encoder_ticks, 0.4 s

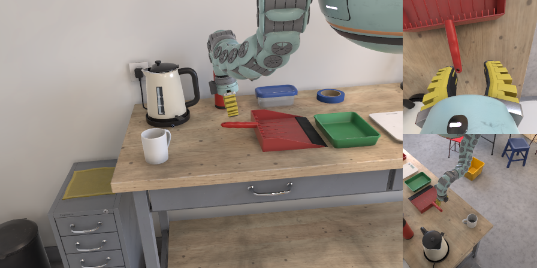R joints 100 12 -19 16 -40 -35 -86, 307 -394 126, -14 0 -99, -1 100 0, 48. Torso joints 844. Camera 436 721 593, -2 -90 -44, -100 5 -7
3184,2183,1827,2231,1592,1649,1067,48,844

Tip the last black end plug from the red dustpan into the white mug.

3298,2218,1804,2188,1620,1660,1094,47,842
